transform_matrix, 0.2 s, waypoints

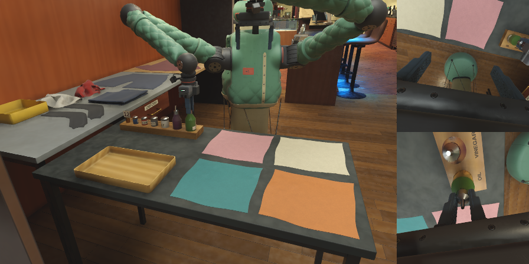R 623 -348 130, 0 -1 -100, -96 29 -1, 21. L 678 -79 404, 0 0 -100, -29 -96 0, 110. Base. Camera 1753 -198 525, -91 -9 -41, -8 100 -5
right matrix: -0.288 -0.958 0.003 0.623 -0.958 0.288 -0.006 -0.348 0.005 -0.005 -1.000 0.130; gripper: 0.021
left matrix: 0.957 -0.292 0.000 0.678 -0.292 -0.957 0.002 -0.079 -0.001 -0.002 -1.000 0.404; gripper: 0.110
base: 0.000 0.000 0.000

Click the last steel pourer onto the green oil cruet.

right matrix: -0.286 -0.958 0.002 0.623 -0.958 0.286 -0.006 -0.349 0.005 -0.004 -1.000 0.122; gripper: 0.001
left matrix: 0.957 -0.292 -0.001 0.678 -0.292 -0.957 0.002 -0.079 -0.001 -0.002 -1.000 0.404
